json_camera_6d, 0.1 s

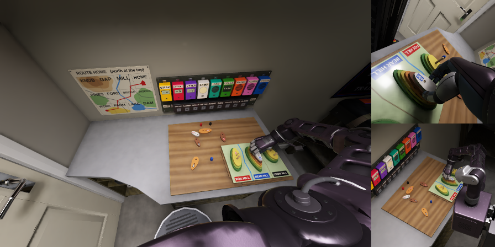R 373 152 645, 0 64 77, -98 15 -12, 27, tips 13 18 105, 18 58 105, 4 57 105, -11 54 103, -24 54 92. Base. Head -17 50. Camera 682, 0 -64 -77
{"arm": {"position": [0.373, 0.152, 0.645], "rotation": [0.189, 0.755, -0.628, -0.982, 0.148, -0.118], "gripper": 0.027, "thumb": [0.013, 0.018, 0.105], "index": [0.018, 0.058, 0.105], "middle": [0.004, 0.057, 0.105], "ring": [-0.011, 0.054, 0.103], "little": [-0.024, 0.054, 0.092]}, "base": [0.000, 0.000, 0.000], "head": [-0.297, 0.871]}

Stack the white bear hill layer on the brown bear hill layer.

{"arm": {"position": [0.373, 0.151, 0.643], "rotation": [0.189, 0.755, -0.628, -0.982, 0.148, -0.118], "gripper": 0.039, "thumb": [0.013, 0.013, 0.105], "index": [0.018, 0.065, 0.105], "middle": [0.004, 0.065, 0.105], "ring": [-0.011, 0.066, 0.102], "little": [-0.024, 0.065, 0.092]}, "base": [0.000, 0.000, 0.000], "head": [-0.296, 0.871]}
